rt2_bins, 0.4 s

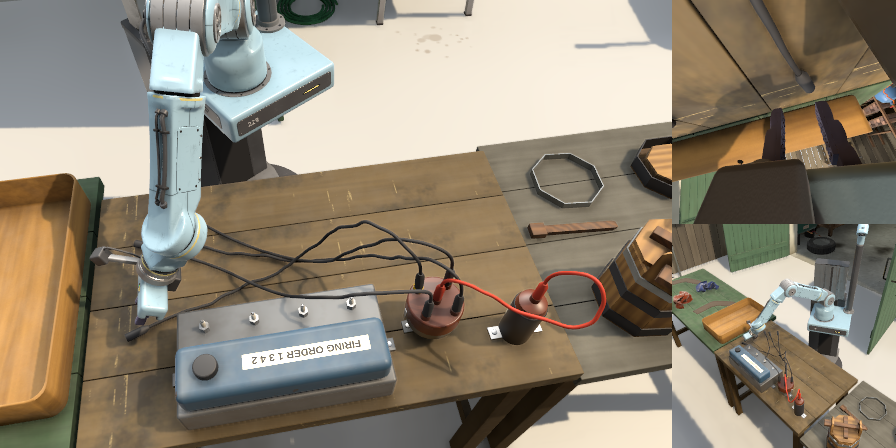R 456 -489 55, -15 -51 -85, 88 -46 12, 32. Base. Camera 1018 -512 923, -44 38 -82, 66 76 0

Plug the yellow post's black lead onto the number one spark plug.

0 128 127 125 128 128 128 142 128 128 128
